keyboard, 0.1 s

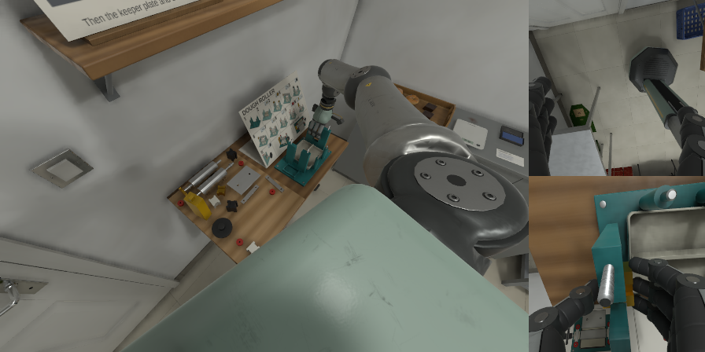R 264 660 697, 0 100 -1, -65 -1 -76, 28, tips 0 -23 145, 23 21 146, 0 22 146, -23 21 146. L -521 188 -151, 1 100 1, 81 -2 59, 126, tips 0 76 145, 23 -74 147, 0 -74 147, -23 -74 147. Base. Head -36 56. Camera 765, 0 83 55, 100 0 0

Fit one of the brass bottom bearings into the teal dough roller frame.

R> f10 w1 x15
